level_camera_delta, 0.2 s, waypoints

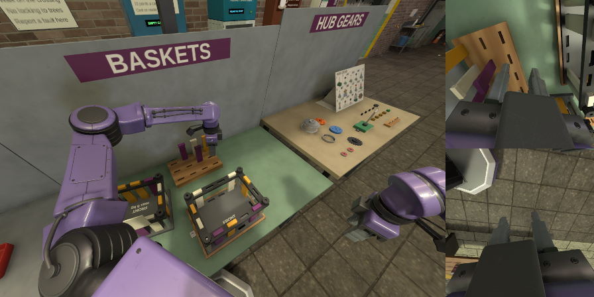R 370 458 136, 0 100 0, 66 0 75, 38. L -49 510 496, 0 100 0, 6 0 -100, 34. Base. Camera 1510, 0 71 71, 100 0 0

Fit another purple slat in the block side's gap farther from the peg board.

R500500500 L470502525500477500500 B500500500
